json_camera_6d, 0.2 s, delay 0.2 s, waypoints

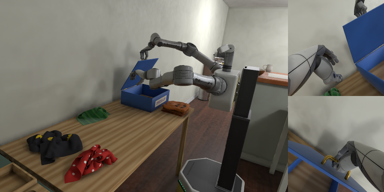R 4 -323 1789, 1 97 26, -87 -12 48, 0, tips 18 48 132, 22 59 136, 7 53 134, -12 59 131. L -64 -118 1515, -43 59 69, 57 76 -29, 42, tips 14 -22 134, 25 -80 136, 6 -80 136, -12 -81 132. Base. Camera 1426, 7 -95 -31
{"right": {"position": [0.004, -0.323, 1.789], "rotation": [-0.496, 0.230, -0.837, -0.868, -0.117, 0.482], "gripper": 0.000, "thumb": [0.018, 0.048, 0.132], "index": [0.022, 0.059, 0.136], "middle": [0.007, 0.053, 0.134], "ring": [-0.012, 0.059, 0.131]}, "left": {"position": [-0.064, -0.118, 1.515], "rotation": [0.697, -0.268, 0.665, 0.574, 0.765, -0.293], "gripper": 0.042, "thumb": [0.014, -0.022, 0.134], "index": [0.025, -0.080, 0.136], "middle": [0.006, -0.080, 0.136], "ring": [-0.012, -0.081, 0.132]}, "base": [0.000, 0.000, 0.000]}

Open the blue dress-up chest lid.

{"right": {"position": [0.005, -0.328, 1.785], "rotation": [-0.495, 0.232, -0.838, -0.869, -0.142, 0.474], "gripper": 0.000, "thumb": [0.020, 0.069, 0.122], "index": [0.021, 0.039, 0.127], "middle": [0.006, 0.047, 0.130], "ring": [-0.012, 0.056, 0.130]}, "left": {"position": [-0.089, -0.136, 1.527], "rotation": [0.736, -0.426, 0.526, 0.598, 0.773, -0.211], "gripper": 0.044, "thumb": [0.014, -0.021, 0.134], "index": [0.025, -0.081, 0.136], "middle": [0.006, -0.081, 0.135], "ring": [-0.012, -0.082, 0.132]}, "base": [0.001, 0.000, 0.000]}
